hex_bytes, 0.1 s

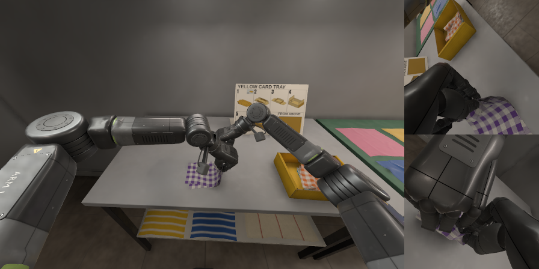R 79 421 406, -7 100 0, -100 -7 2, 0, tips 16 38 125, 21 51 126, 5 47 125, -12 47 121, -28 49 109. L 78 421 327, -7 97 22, -100 -8 2, 0, tips 13 -39 125, 21 -50 126, 4 -50 127, -12 -47 121, -28 -49 109. Base. Head 2 34. Camera 1361, 0 62 79, 100 0 0

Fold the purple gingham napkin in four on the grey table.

801824803800800800FFF800800800800800800800800800800800800800800800802824803800800800FFF800800800800800800800800800800800800800800800800800800800800
